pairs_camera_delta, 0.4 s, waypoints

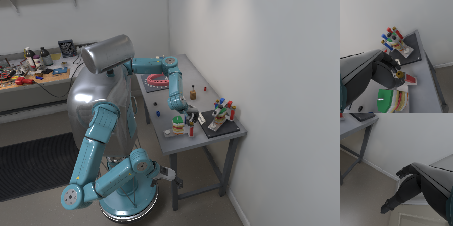R -18 317 944, -5 76 64, 100 1 7, 96, tips 15 -12 123, 21 106 124, 4 106 125. L 124 53 1230, 4 76 65, -72 47 -51, 27, tips 15 -26 124, 24 -68 125, 6 -68 125. Base. Camera 963, -4 -76 -65

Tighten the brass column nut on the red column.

R: position x=+0 y=+0 z=+0 | L: position x=+0 y=+2 z=+1 rotation rx=+0.0 ry=+0.1 rz=+0.0 grip=-3 thumb thumb_x=+0 thumb_y=-3 thumb_z=+0 index index_x=+0 index_y=+3 index_z=+0 middle middle_x=+0 middle_y=+3 middle_z=+0 | base forward=+0 left=-1 turn_left=+0.0
